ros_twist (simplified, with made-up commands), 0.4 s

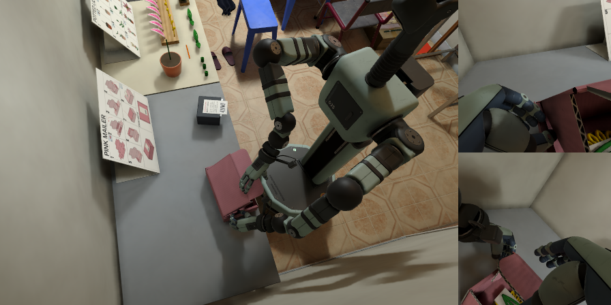R 497 87 204, 6 28 -96, 99 13 10, 81, tips 12 -11 103, 18 89 104, 3 90 106, -10 90 102. L 593 138 82, 8 -64 -76, -99 -10 -2, 16, tips 17 -26 104, 18 -51 104, 3 -57 105, -11 -58 102. Base. Camera 752 297 1161, -21 -35 -91, -90 43 4

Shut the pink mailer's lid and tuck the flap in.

right_twist: {linear: {x: 0.048, y: -0.002, z: -0.015}, angular: {x: 0.00, y: 0.07, z: -0.01}}
right_gripper: {position: 0.081}
right_thumb: {thumb_x: 0.000, thumb_y: 0.000, thumb_z: 0.000}
right_index: {index_x: 0.000, index_y: 0.000, index_z: 0.000}
right_middle: {middle_x: 0.000, middle_y: 0.000, middle_z: 0.000}
right_ring: {ring_x: 0.000, ring_y: 0.000, ring_z: 0.000}
left_twist: {linear: {x: 0.000, y: 0.000, z: 0.000}, angular: {x: 0.00, y: 0.00, z: 0.00}}
left_gripper: {position: 0.022}
left_thumb: {thumb_x: 0.000, thumb_y: 0.000, thumb_z: 0.000}
left_index: {index_x: 0.000, index_y: 0.000, index_z: 0.000}
left_middle: {middle_x: 0.000, middle_y: 0.000, middle_z: 0.000}
left_ring: {ring_x: 0.000, ring_y: 0.000, ring_z: 0.000}
cmd_vel: {linear: {x: 0.000, y: 0.000}, angular: {z: 0.000}}
